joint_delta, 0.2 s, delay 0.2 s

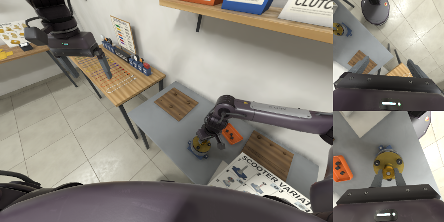R joints 82 50 -103 114 -74 -13 133, 392 -192 157, 0 0 -100, -34 94 0, 33. L joints -17 146 34 100 -82 52 130, 450 281 530, 0 0 -100, 0 100 0, 110. Torso joints 905. Base. Camera 131 5 758, 61 3 -80, 6 -100 0

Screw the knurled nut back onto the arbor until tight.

R470502535496481489778515
